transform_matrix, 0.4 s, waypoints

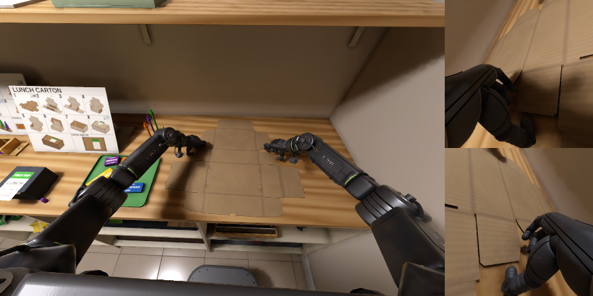R 618 -207 9, 7 7 -99, 65 76 10, 30, tips 13 10 91, 13 69 91, 5 37 63, -8 34 55, -18 33 50. L 623 151 8, 7 -8 -99, -63 77 -11, 30, tips 13 -10 91, 13 -68 92, 5 -37 62, -8 -33 55, -18 -33 50. Base. Head 3 50. Camera 132 3 631, 64 3 -77, 5 -100 0
right matrix: -0.760 0.646 0.071 0.618 0.650 0.756 0.074 -0.207 -0.006 0.102 -0.995 0.009; gripper: 0.030; thumb: 0.013 0.010 0.091; index: 0.013 0.069 0.091; middle: 0.005 0.037 0.063; ring: -0.008 0.034 0.055; little: -0.018 0.033 0.050
left matrix: -0.775 -0.628 0.071 0.623 -0.632 0.771 -0.078 0.151 -0.005 -0.105 -0.994 0.008; gripper: 0.030; thumb: 0.013 -0.010 0.091; index: 0.013 -0.068 0.092; middle: 0.005 -0.037 0.062; ring: -0.008 -0.033 0.055; little: -0.018 -0.033 0.050
base: 0.000 0.000 0.000
head: 0.053 0.872

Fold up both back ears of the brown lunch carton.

right matrix: -0.758 0.648 0.070 0.616 0.652 0.755 0.072 -0.207 -0.006 0.100 -0.995 -0.004; middle: 0.005 0.037 0.062; ring: -0.008 0.033 0.056; little: -0.018 0.033 0.049
left matrix: -0.775 -0.628 0.072 0.622 -0.632 0.771 -0.078 0.151 -0.006 -0.106 -0.994 -0.004; thumb: 0.013 -0.010 0.090; index: 0.013 -0.068 0.091; middle: 0.005 -0.036 0.062; ring: -0.008 -0.033 0.056
